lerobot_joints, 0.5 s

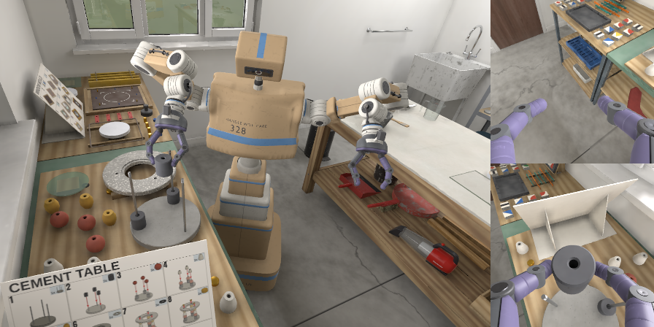R joints 146 28 -112 94 -68 0 -114, 566 -231 1133, 76 1 -64, 1 -100 0, 41, tips 0 -28 146, 0 29 146. L joints 153 57 -116 110 -71 -1 -129, 511 376 1105, 77 -1 -64, -1 -100 0, 60, tips 0 38 146, 0 -38 146. Torso joints 381. Base. Camera 1224 22 1634, -81 -3 -59, -10 99 8
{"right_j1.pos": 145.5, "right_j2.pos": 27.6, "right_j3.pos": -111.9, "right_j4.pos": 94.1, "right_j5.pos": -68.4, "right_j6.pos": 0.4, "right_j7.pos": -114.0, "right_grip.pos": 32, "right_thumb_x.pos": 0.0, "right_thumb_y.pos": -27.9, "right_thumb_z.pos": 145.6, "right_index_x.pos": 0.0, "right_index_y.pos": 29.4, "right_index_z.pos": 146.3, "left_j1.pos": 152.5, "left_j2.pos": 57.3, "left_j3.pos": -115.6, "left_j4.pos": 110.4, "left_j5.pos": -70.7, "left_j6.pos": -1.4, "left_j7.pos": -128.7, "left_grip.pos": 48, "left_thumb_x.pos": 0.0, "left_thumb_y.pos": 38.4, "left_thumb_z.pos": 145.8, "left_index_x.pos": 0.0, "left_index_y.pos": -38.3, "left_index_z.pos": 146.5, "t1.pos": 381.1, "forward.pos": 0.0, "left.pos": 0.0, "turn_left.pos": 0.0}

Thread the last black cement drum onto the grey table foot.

{"right_j1.pos": 145.8, "right_j2.pos": 24.9, "right_j3.pos": -110.3, "right_j4.pos": 96.8, "right_j5.pos": -70.0, "right_j6.pos": -0.2, "right_j7.pos": -108.7, "right_grip.pos": 21, "right_thumb_x.pos": 0.0, "right_thumb_y.pos": -6.0, "right_thumb_z.pos": 138.5, "right_index_x.pos": 0.0, "right_index_y.pos": -3.5, "right_index_z.pos": 133.5, "left_j1.pos": 152.5, "left_j2.pos": 57.3, "left_j3.pos": -115.6, "left_j4.pos": 110.5, "left_j5.pos": -70.7, "left_j6.pos": -1.4, "left_j7.pos": -128.7, "left_grip.pos": 48, "left_thumb_x.pos": 0.0, "left_thumb_y.pos": 39.2, "left_thumb_z.pos": 145.8, "left_index_x.pos": 0.0, "left_index_y.pos": -38.9, "left_index_z.pos": 146.4, "t1.pos": 381.2, "forward.pos": -0.1, "left.pos": 0.0, "turn_left.pos": 0.0}
